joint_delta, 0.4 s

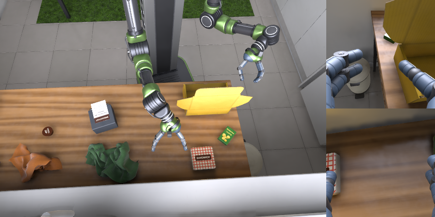R joints 3 15 92 32 -63 86, 719 -231 118, 63 -23 -74, -32 -95 2, 126, tips 0 -75 146, 12 74 147, -12 74 147. L joints 33 -4 113 73 -108 34, 521 261 165, 79 -39 -48, -44 -90 0, 52, tips 0 35 145, 12 -34 147, -12 -34 147. Torso joints 586. Base. Camera 909 -331 1040, -38 13 -92, 31 95 1

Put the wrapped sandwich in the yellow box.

R410655266492495590500i500500500m500500500 L500505494508492495501t500500500i500500500m500500500 B500500500
